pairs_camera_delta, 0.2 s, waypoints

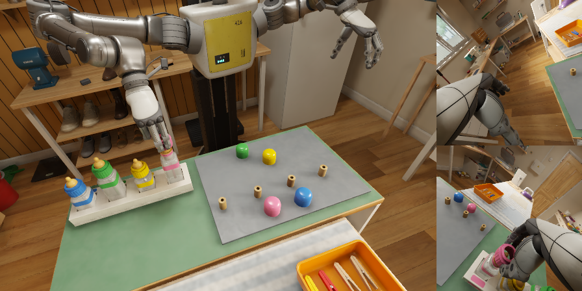R -156 -16 609, 10 74 66, 35 60 -72, 39, tips 14 22 134, 26 78 136, 7 78 135, -11 46 60. L 440 -286 735, 10 74 66, -66 -45 60, 104, tips 9 10 133, 25 -112 135, 7 -113 135, -11 -113 131. Base. Camera 1413, -9 -74 -66

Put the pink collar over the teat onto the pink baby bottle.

R: position x=+3 y=+20 z=+18 rotation rx=-0.2 ry=-0.8 rz=+0.0 grip=-14 thumb thumb_x=+1 thumb_y=+13 thumb_z=-3 index index_x=-1 index_y=-8 index_z=-1 middle middle_x=+0 middle_y=-5 middle_z=-1 ring ring_x=+0 ring_y=-1 ring_z=+1 | L: position x=+0 y=+0 z=+0 rotation rx=+0.0 ry=+0.2 rz=+0.2 | base forward=+0 left=+1 turn_left=+0.0
